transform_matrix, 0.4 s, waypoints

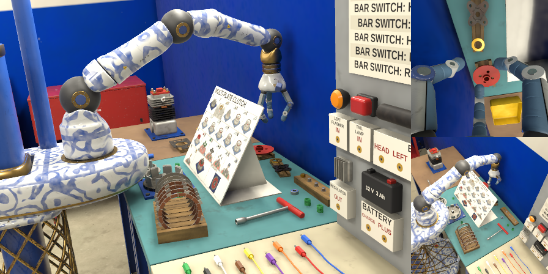R 666 65 969, -1 0 -100, -76 65 1, 52, tips 0 -34 147, 29 17 146, -29 17 146. Base. Camera 62 -1321 1355, 24 93 -28, 96 -28 -9
matrix: -0.653 -0.757 -0.013 0.666 -0.757 0.653 0.005 0.065 0.005 0.013 -1.000 0.969; gripper: 0.052; thumb: 0.000 -0.034 0.147; index: 0.029 0.017 0.146; middle: -0.029 0.017 0.146
base: 0.000 0.000 0.000

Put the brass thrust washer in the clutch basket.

matrix: -0.654 -0.757 -0.007 0.668 -0.757 0.654 0.005 0.064 0.000 0.008 -1.000 0.827; thumb: 0.000 -0.035 0.147; index: 0.029 0.017 0.147; middle: -0.029 0.017 0.147
